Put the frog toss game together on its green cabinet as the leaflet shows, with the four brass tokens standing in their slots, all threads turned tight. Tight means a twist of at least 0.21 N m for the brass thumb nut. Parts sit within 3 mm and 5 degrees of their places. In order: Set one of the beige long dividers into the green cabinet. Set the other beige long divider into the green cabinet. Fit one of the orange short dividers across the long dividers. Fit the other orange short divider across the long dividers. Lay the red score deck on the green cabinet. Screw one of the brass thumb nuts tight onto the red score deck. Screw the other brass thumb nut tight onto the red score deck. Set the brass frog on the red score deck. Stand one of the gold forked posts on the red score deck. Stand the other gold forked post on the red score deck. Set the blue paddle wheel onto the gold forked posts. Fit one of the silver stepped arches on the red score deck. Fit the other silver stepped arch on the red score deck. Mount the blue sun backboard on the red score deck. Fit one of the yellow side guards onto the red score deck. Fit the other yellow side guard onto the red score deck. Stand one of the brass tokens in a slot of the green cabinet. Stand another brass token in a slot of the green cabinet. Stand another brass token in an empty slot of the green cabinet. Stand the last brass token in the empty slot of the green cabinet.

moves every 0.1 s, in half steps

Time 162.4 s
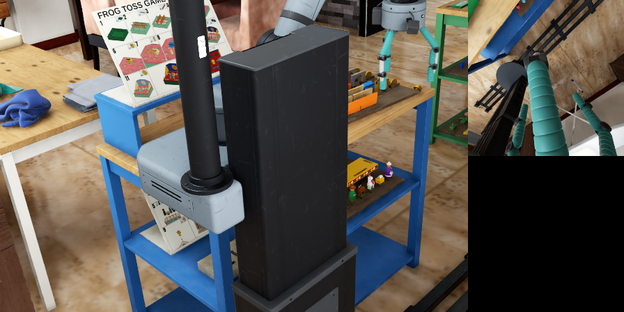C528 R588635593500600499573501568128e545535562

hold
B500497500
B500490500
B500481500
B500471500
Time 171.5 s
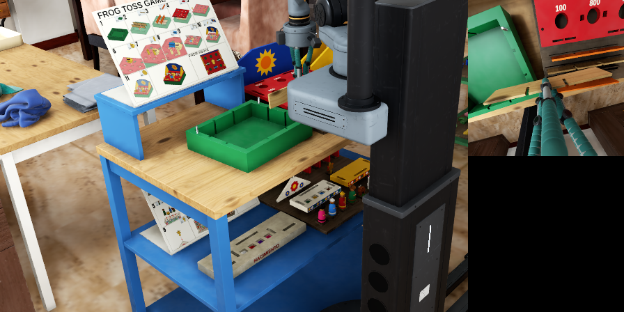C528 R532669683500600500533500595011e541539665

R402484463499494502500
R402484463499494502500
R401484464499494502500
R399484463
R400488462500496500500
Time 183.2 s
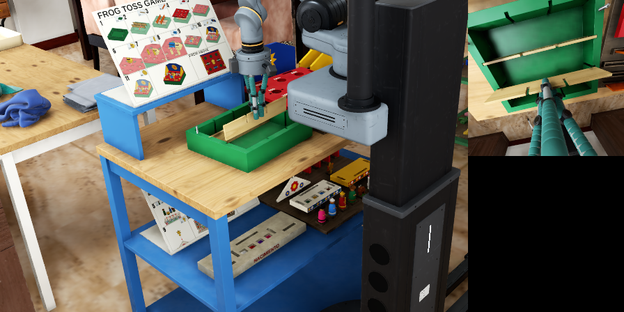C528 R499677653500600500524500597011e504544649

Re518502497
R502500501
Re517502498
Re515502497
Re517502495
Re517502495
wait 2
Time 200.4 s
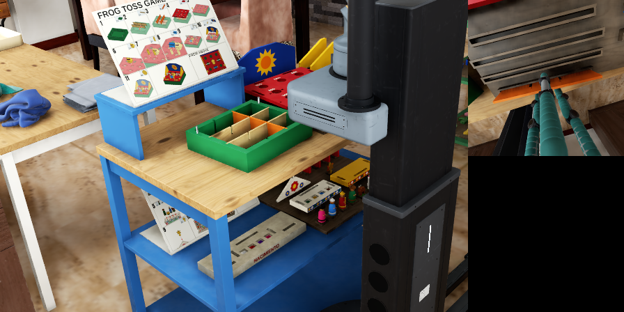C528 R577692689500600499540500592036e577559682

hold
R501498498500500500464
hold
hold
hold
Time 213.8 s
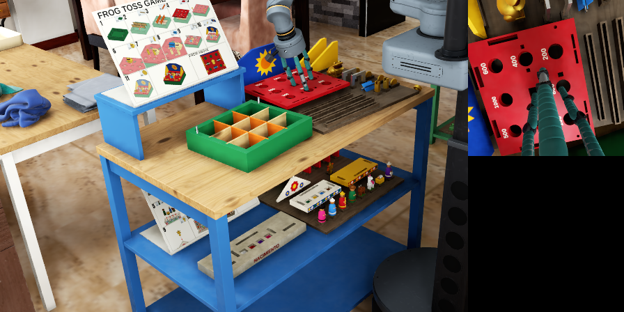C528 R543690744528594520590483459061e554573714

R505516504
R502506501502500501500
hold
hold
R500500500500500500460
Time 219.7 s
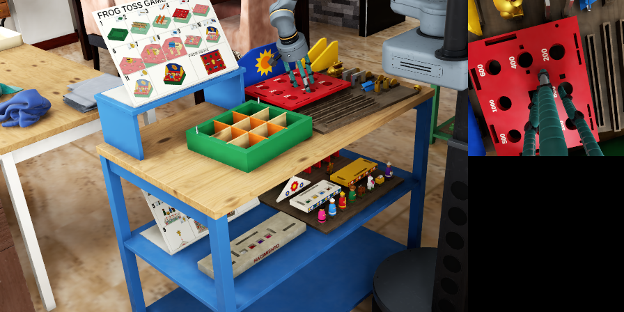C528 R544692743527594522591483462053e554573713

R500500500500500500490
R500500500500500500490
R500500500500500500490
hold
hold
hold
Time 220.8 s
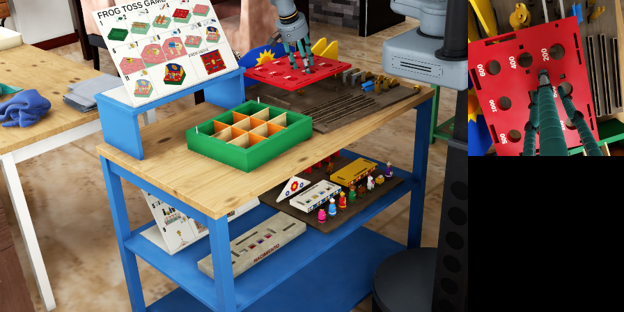C528 R544672742526594522592483465052e560560711

R500402497491480498500
R502410497488472498500
R503414492487468497500
R507418488487468497500
R506428487488470498500
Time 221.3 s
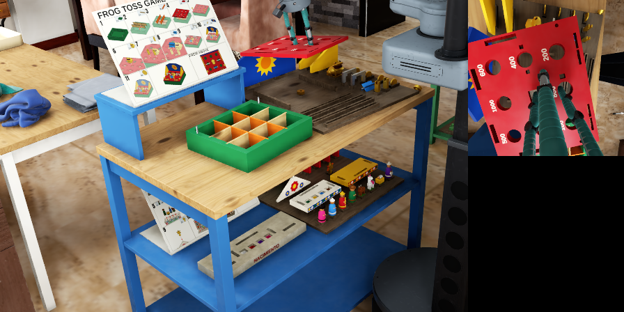C528 R545649740522596517598479494052e571545707

R505454491493480499500
hold
hold
hold
R503468490496486502500
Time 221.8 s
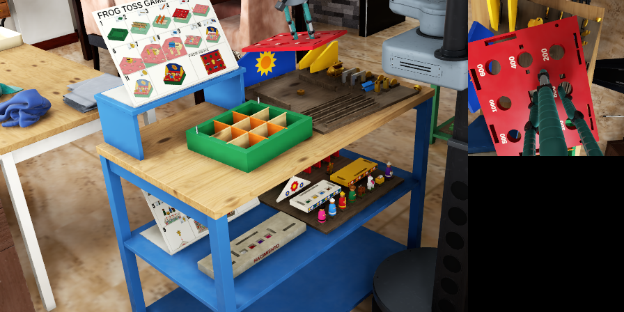C528 R546646740522596516597478501052e574542706

R510440477490470503500
R516432467489464504500
R523440462489466501500
R524448457488466498500
R524458450488466498500
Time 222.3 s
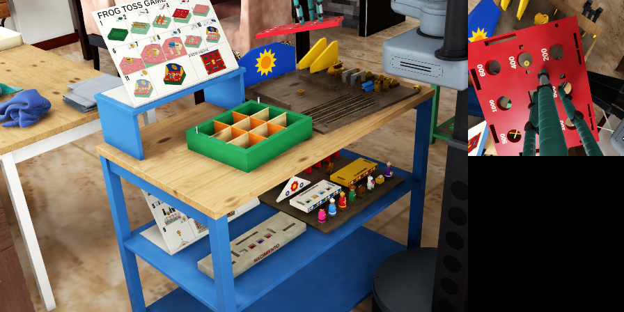C528 R550630730516598512591481536052e587533700

R528470446489466501500
R532478441490466503500
R533488439490466503500
R530496440489466501500
R527502440488466503500
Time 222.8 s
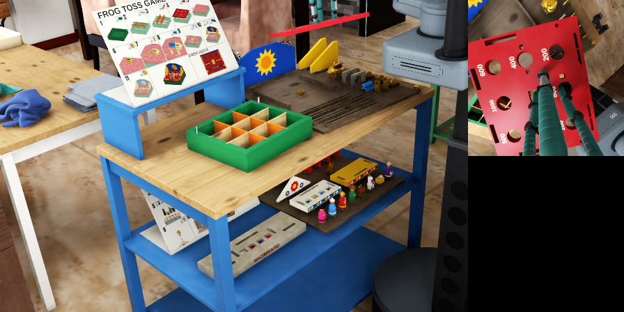C528 R558627714510599507575487565052e600527692

R524504440489464504500
R520506437490464503500
R513508436490466503500
R500512436489466504500
R490514438491464505500
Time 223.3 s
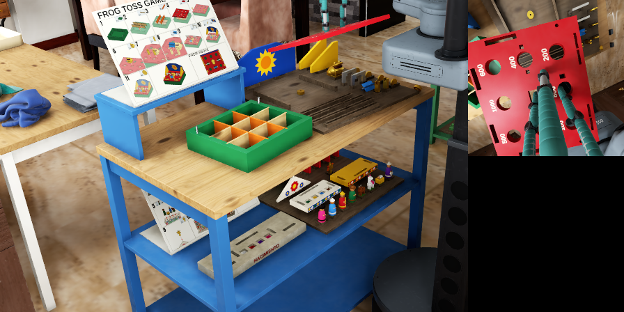C528 R561630698505600502549496587052e608525688

R479514443491464505500
R468516447492464507500
R458516454492464507500
R453518460492466507500
R448516466494466508500
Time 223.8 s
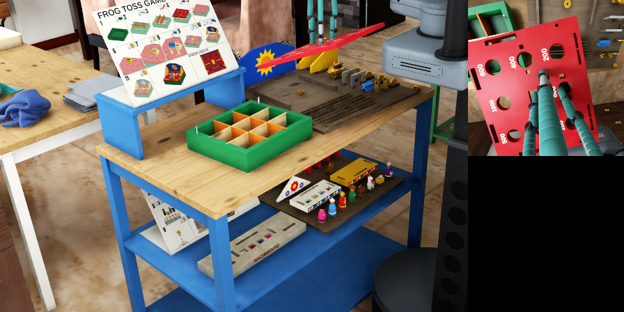C528 R551635685500600497517503598052e600526686

R447516470495464509500
R443514475495464509500
R442516480495464509500
R441516481495466509500
R440516483494466511500
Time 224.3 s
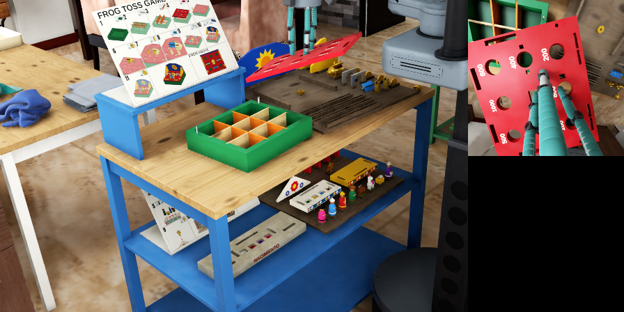C528 R536640679495600492482507598052e588530685

R440514483496464512500
R440514483497464510500
R438514481497466510500
R438516481498466512500
R438516481498466512500
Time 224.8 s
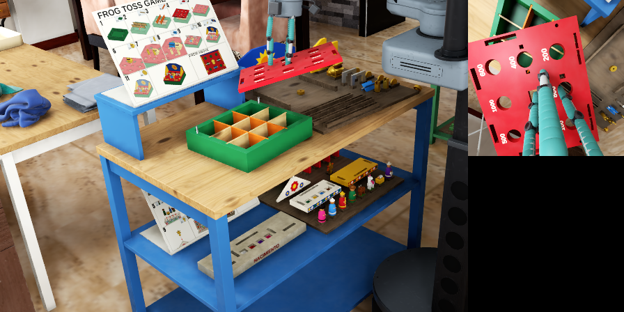C528 R519646674489599487450506586052e575536684

R438514481498466512500
R435516482498466512500
R435518482499466514500
R435520482499466514500
R437520480500466513500
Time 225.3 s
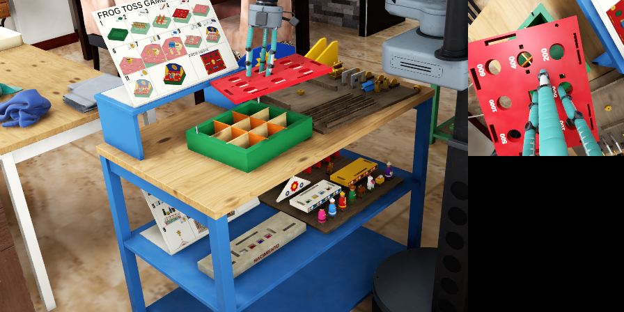C528 R501651669484597482424500565052e563544683

R437526480500466513500
R437532483502466514500
R441542484502468514500
R448550485502468514500
R460560489500468516500
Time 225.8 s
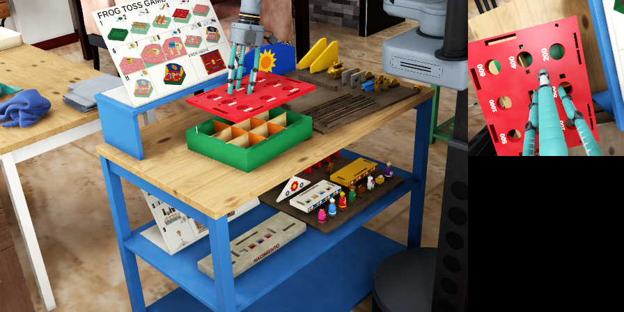C528 R485663664479595477408488537052e550557682

R474566494502470514500
R488560498501482508500
R498548499500494503500
R503524500
R504506501
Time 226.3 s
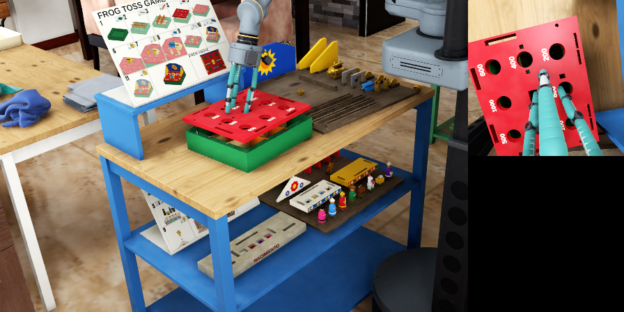C528 R483676663476594475405483526052e546568682

R503496502
hold
hold
R504502501500500497500
R508504503
R506506502500500497500
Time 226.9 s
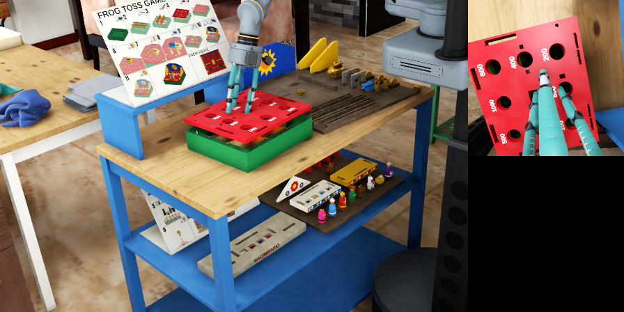C528 R484677664477594475405484526052e546569683

R504506501
R500506500
R500506500
R500508500
R502508501
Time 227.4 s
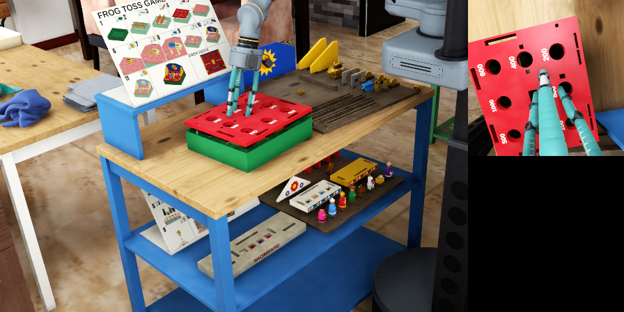C528 R484680664478594475405484526052e545570683

hold
hold
hold
hold
R501508498
R501518498
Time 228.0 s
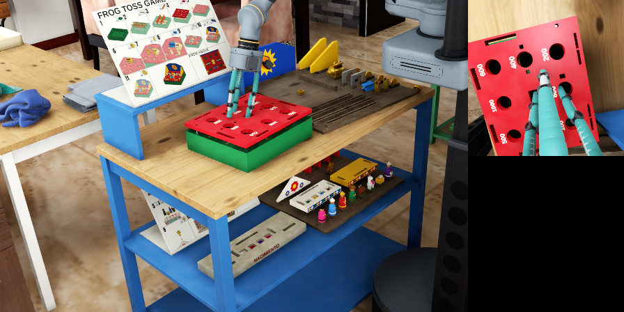C528 R484681664478594475405484526052e544572683

R501520498
R502514501
R502506501
R502502501
hold
hold
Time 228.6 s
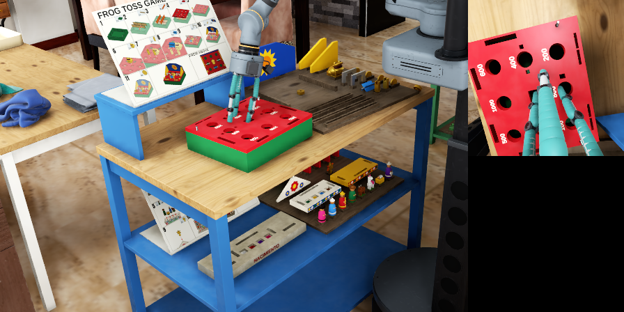C528 R484685664478594475405484526052e544574683

R502504501500500500510
R502504501500500500508
hold
hold
R503486502500502500500
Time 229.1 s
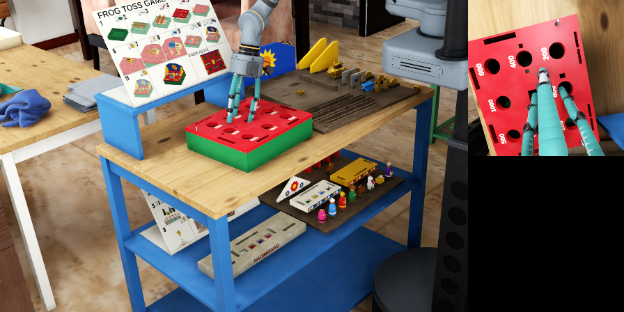C528 R484685664478594475405484526060e544574683

R510460510498504499500
R530442524496510499500
R554440535491518498500
R576456543487524497500
R589478545486526499500
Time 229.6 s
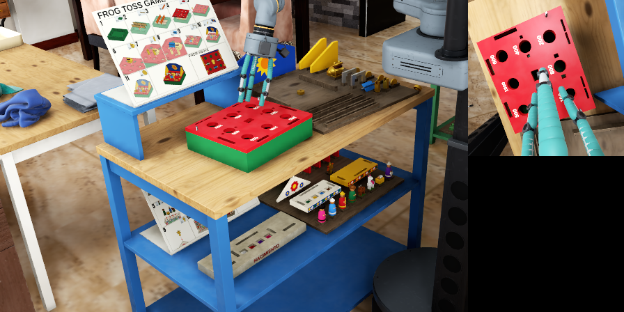C528 R495673671475593473409487539060e555562689

R594494546484528498488
R595502545484528495500
R595506545484528495500
R595508545481530495500
R595506545481530495500
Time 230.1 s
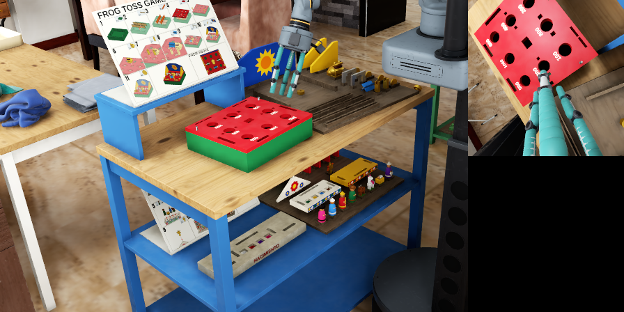C528 R523673684468589467425497566048e578559700

R595506545481530495500
R593506543481528495500
R593506543479528494500
R590506544481528492500
R589506543481528492500
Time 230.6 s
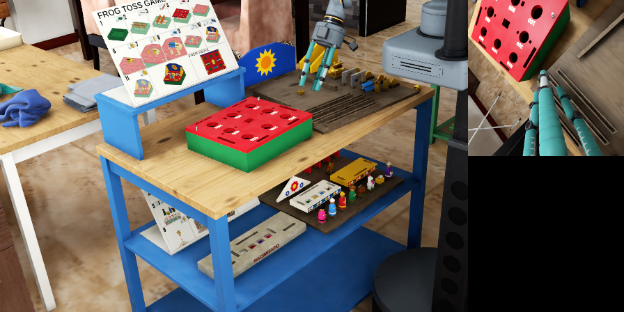C528 R547674696462584462446513583048e598559710

R589506543479528494500
R589506543478528493500
R589508543479528491500
R586508543479528491500
R587506541479526491500
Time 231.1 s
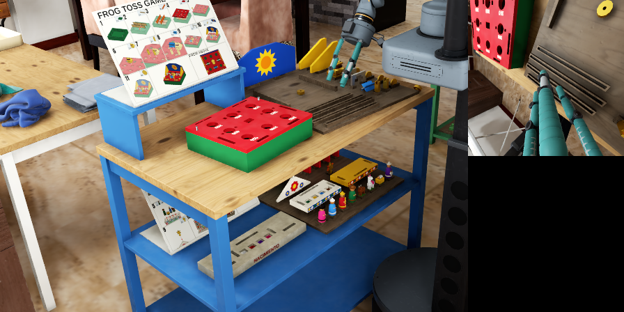C528 R571676707456579457471533590048e616561722

R589506543476526491500
R589506543476526491500
R589506543477526490500
R589506543477524490500
R592508542477524490500
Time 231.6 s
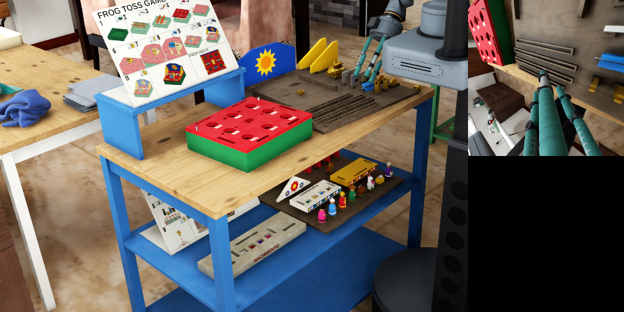C528 R595677718451573452496554584048e636566736

R593508543476524489500
R592506545476524489500
R592506545476522489500
R595506545476522489500
R595508545476520489500
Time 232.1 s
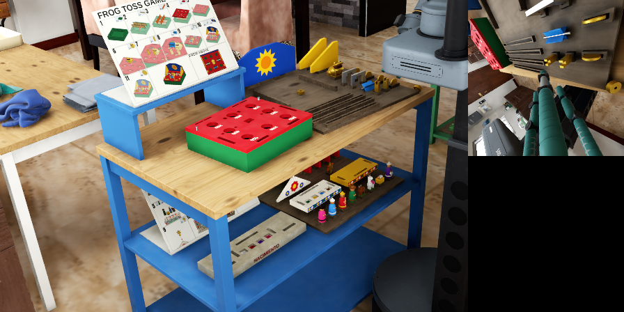C528 R621678730446566447519571568048e659574746

R594508546477520487500
R594510546477520487500
R592516545479518488500
R583530540479516488500
R565546534480514489500
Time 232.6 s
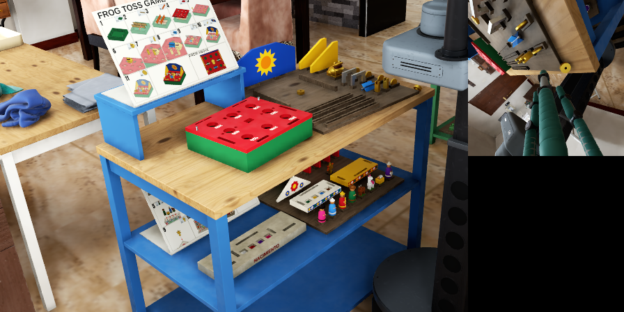C528 R645683741443559443537580547048e677589749

R541554522486512492500
R517552511492508494500
R503538505
R498520503
hold
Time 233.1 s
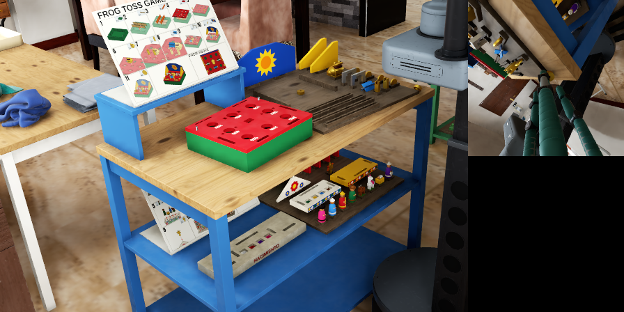C528 R648692743442558443542582540048e680605749

hold
R499500502500500500500
hold
R500500500
hold
hold
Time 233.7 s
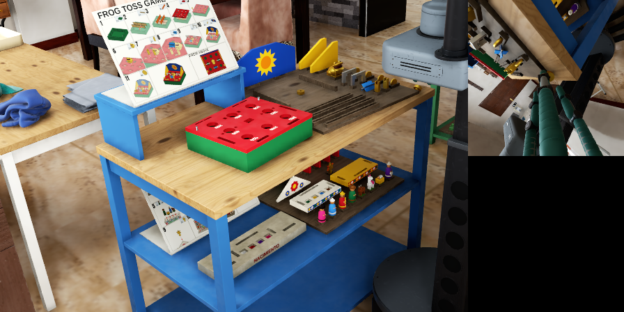C528 R648692743442558443542582540048e680604749

R494506495502498501500
R487514490503496502500
R482518484
R481520482
R487514487
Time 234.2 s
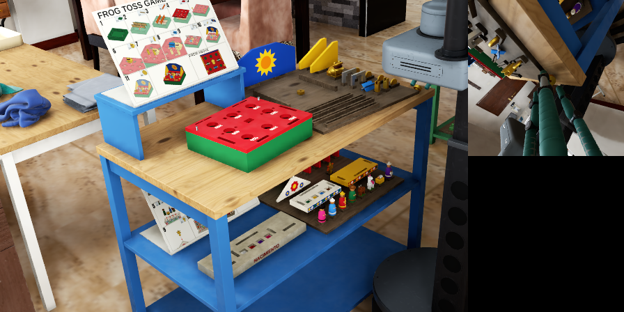C528 R646695740442558442540582542048e678605749

R493508492
hold
hold
R500500500
R500500500500500500460
R500500500500500500460
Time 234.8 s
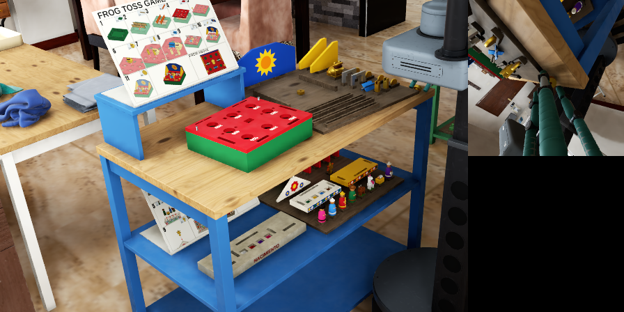C528 R644697739442558442540581542048e678605749

R500500500500500500460
R500500500500500500460
R499500502500500500463
hold
R500500500
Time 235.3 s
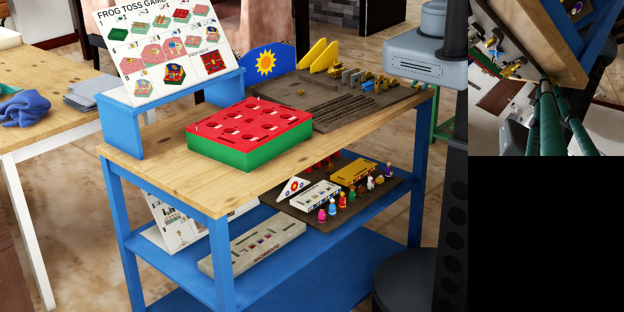C528 R644697739442558442540581542031e678605749

hold
hold
hold
hold
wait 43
R500500500500500500518
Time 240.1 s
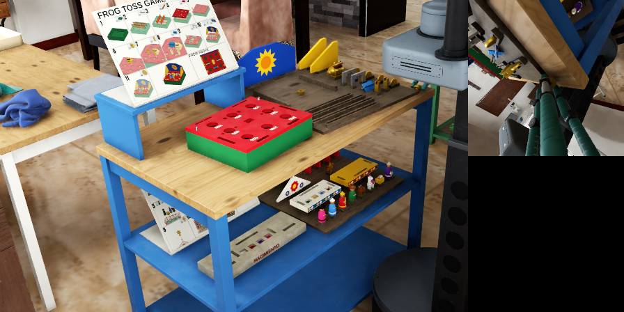C528 R644697739442558442540581542030e678605749

hold
hold
hold
hold
hold
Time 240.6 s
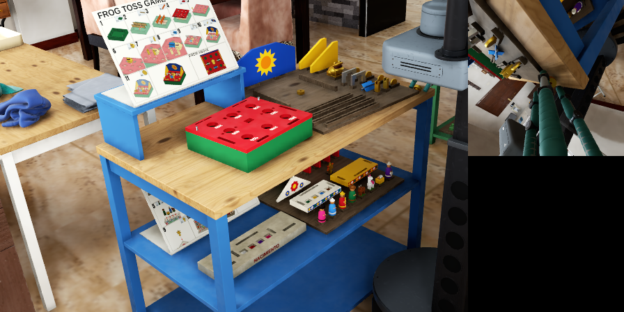C528 R644697739442558442540581542048e678605749

R505496504
R511488512
R518482516
R519480521
R516484515
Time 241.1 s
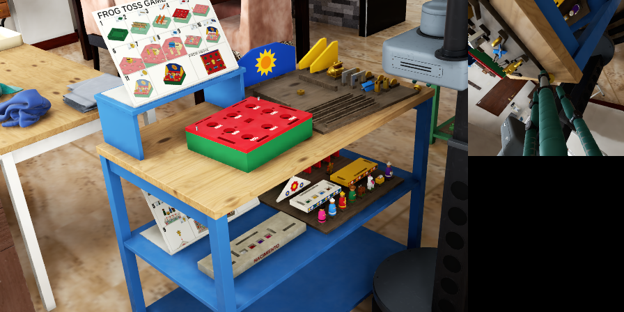C528 R648693743442558443540581542048e679605749

R507492508
hold
R500500500
hold
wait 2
R493506492
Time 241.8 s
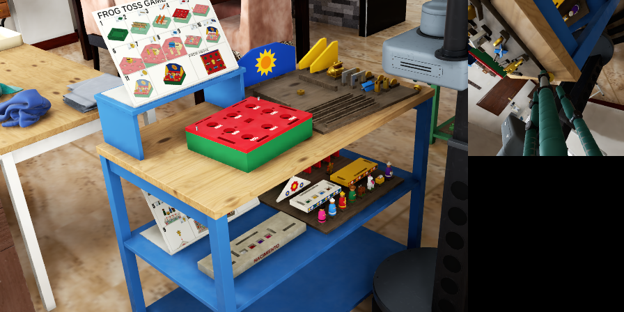C528 R648693743442558442540581542048e679605749

R487512487499498502500
R482516484
R482520484e494506495
R487514484e498502493
R493508489
